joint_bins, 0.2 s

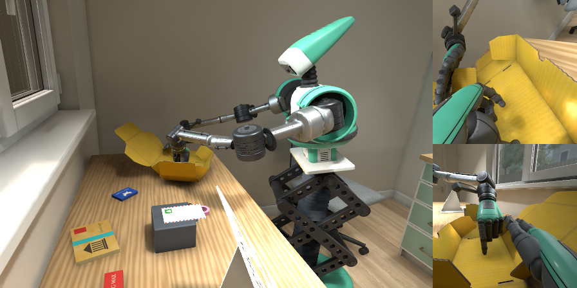R joints 71 31 -67 44 143 -75 -62, 587 -115 44, -35 64 -69, 51 74 43, 30, tips 56 103 75, 26 144 97, 4 154 102, -18 145 97, -40 123 85. L joints 84 27 -84 70 108 -61 -58, 565 26 17, 0 0 -100, 2 100 0, 40, tips 15 -10 124, 16 -87 125, 6 -44 73, -10 -41 64, -22 -39 59. Torso joints 196. Base. Camera 407 1104 495, 2 -95 -31, -100 -3 5

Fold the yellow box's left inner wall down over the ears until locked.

119 134 134 143 123 138 119 81 128 128 128 128 128 128 128 128 128 128 128 128 128 128 128 128 128 128 127 128 128 128 129 128 128 128 128 128 128 128 128 128 128 128 128 128 128 128 128 128 128 128
